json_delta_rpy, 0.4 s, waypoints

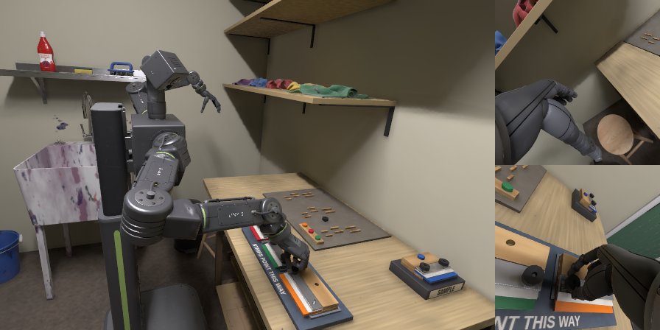R 356 -514 58, 0 0 -100, 87 -50 0, 5, tips 2 26 105, 23 50 106, 6 37 59, -9 35 52, -18 34 47. L 378 448 373, 0 0 -100, -100 0 0, 81, tips 13 10 103, 18 -89 104, 3 -90 105, -11 -90 102, -24 -88 86. Base. Camera -37 -1017 559, 39 87 -31, 92 -39 6

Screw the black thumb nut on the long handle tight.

{"right": {"position": {"x": 0.5, "y": 0.6, "z": 0.7}, "rotation": {"roll": 0.0, "pitch": 0.3, "yaw": 0.1}, "grip": 0.00, "thumb": {"thumb_x": 13.9, "thumb_y": 11.8, "thumb_z": -4.6}, "index": {"index_x": -6.5, "index_y": -11.1, "index_z": -5.0}, "middle": {"middle_x": 0.0, "middle_y": 0.0, "middle_z": -1.3}, "ring": {"ring_x": -0.1, "ring_y": -0.1, "ring_z": -0.4}, "little": {"little_x": 0.0, "little_y": 0.1, "little_z": -0.4}}, "left": {"position": {"x": 0.3, "y": 0.6, "z": -0.3}, "rotation": {"roll": 0.0, "pitch": -0.1, "yaw": 0.0}}, "base": {"forward": 0.0, "left": -0.1, "turn_left": 0.0}}
